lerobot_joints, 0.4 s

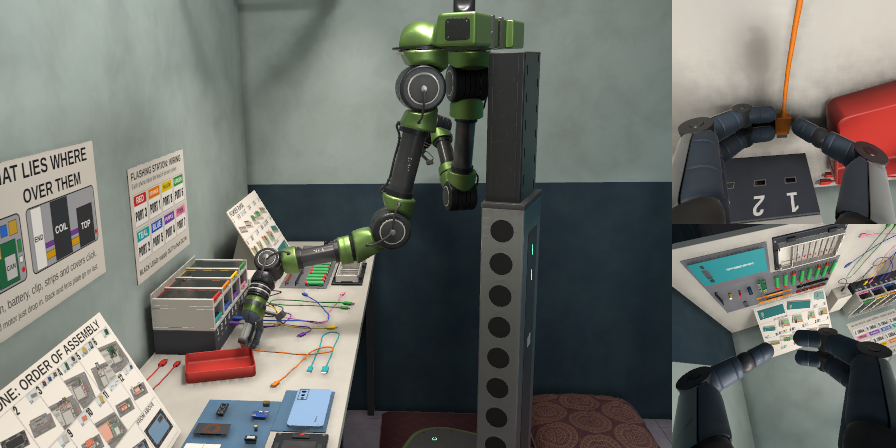R joints 56 3 131 27 -95 -136, 420 -454 346, 57 46 -68, -40 88 26, 19, tips 0 -19 130, 12 17 131, -12 18 130. L joints 28 6 74 -47 -65 -84, 462 518 4, 17 16 -97, -27 96 11, 15, tips 0 16 130, 12 -16 131, -12 -16 131. Torso joints 729. Base. Camera -522 1917 735, 44 -87 -23, -89 -45 -3
{"right_j1.pos": 56.2, "right_j2.pos": 3.2, "right_j3.pos": 131.4, "right_j4.pos": 27.4, "right_j5.pos": -94.9, "right_j6.pos": -135.8, "right_grip.pos": 15, "right_thumb_x.pos": 0.0, "right_thumb_y.pos": -18.8, "right_thumb_z.pos": 129.8, "right_index_x.pos": 11.5, "right_index_y.pos": 17.5, "right_index_z.pos": 130.7, "right_middle_x.pos": -11.5, "right_middle_y.pos": 17.9, "right_middle_z.pos": 130.5, "left_j1.pos": 28.4, "left_j2.pos": 6.4, "left_j3.pos": 74.2, "left_j4.pos": -47.2, "left_j5.pos": -65.4, "left_j6.pos": -84.0, "left_grip.pos": 12, "left_thumb_x.pos": 0.0, "left_thumb_y.pos": 16.5, "left_thumb_z.pos": 129.9, "left_index_x.pos": 11.5, "left_index_y.pos": -16.0, "left_index_z.pos": 130.6, "left_middle_x.pos": -11.5, "left_middle_y.pos": -15.7, "left_middle_z.pos": 130.8, "t1.pos": 729.4, "forward.pos": 0.0, "left.pos": 0.0, "turn_left.pos": 0.0}

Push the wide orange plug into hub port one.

{"right_j1.pos": 56.2, "right_j2.pos": 3.3, "right_j3.pos": 131.5, "right_j4.pos": 27.4, "right_j5.pos": -94.9, "right_j6.pos": -135.8, "right_grip.pos": 15, "right_thumb_x.pos": 0.0, "right_thumb_y.pos": -19.0, "right_thumb_z.pos": 129.9, "right_index_x.pos": 11.5, "right_index_y.pos": 17.6, "right_index_z.pos": 130.7, "right_middle_x.pos": -11.5, "right_middle_y.pos": 17.9, "right_middle_z.pos": 129.7, "left_j1.pos": 28.4, "left_j2.pos": 6.6, "left_j3.pos": 74.0, "left_j4.pos": -47.3, "left_j5.pos": -65.5, "left_j6.pos": -83.6, "left_grip.pos": 0, "left_thumb_x.pos": 0.0, "left_thumb_y.pos": 12.0, "left_thumb_z.pos": 127.8, "left_index_x.pos": 11.5, "left_index_y.pos": -12.7, "left_index_z.pos": 129.5, "left_middle_x.pos": -11.5, "left_middle_y.pos": -11.3, "left_middle_z.pos": 129.9, "t1.pos": 729.3, "forward.pos": 0.0, "left.pos": -0.1, "turn_left.pos": 0.0}
